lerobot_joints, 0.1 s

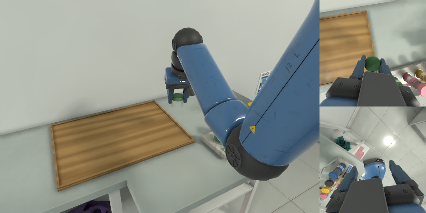R joints 0 38 77 0 -115 10, 637 -213 205, 0 0 -100, -17 -99 0, 94. L joints 22 10 106 4 -95 -10, 533 381 136, 36 7 -93, 18 -98 0, 42. Torso joints 764. Base. Camera -103 397 475, 86 6 -51, 8 -100 1
{"right_j1.pos": -0.3, "right_j2.pos": 38.2, "right_j3.pos": 77.1, "right_j4.pos": 0.0, "right_j5.pos": -115.3, "right_j6.pos": 10.0, "right_grip.pos": 100, "left_j1.pos": 22.1, "left_j2.pos": 10.0, "left_j3.pos": 106.0, "left_j4.pos": 4.3, "left_j5.pos": -94.7, "left_j6.pos": -10.5, "left_grip.pos": 44, "t1.pos": 764.4, "forward.pos": 0.0, "left.pos": 0.0, "turn_left.pos": 0.0}

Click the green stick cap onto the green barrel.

{"right_j1.pos": -0.3, "right_j2.pos": 38.2, "right_j3.pos": 77.1, "right_j4.pos": 0.0, "right_j5.pos": -115.2, "right_j6.pos": 10.1, "right_grip.pos": 100, "left_j1.pos": 18.2, "left_j2.pos": 5.6, "left_j3.pos": 113.5, "left_j4.pos": 5.8, "left_j5.pos": -98.5, "left_j6.pos": -13.3, "left_grip.pos": 39, "t1.pos": 764.4, "forward.pos": 0.0, "left.pos": 0.0, "turn_left.pos": 0.0}
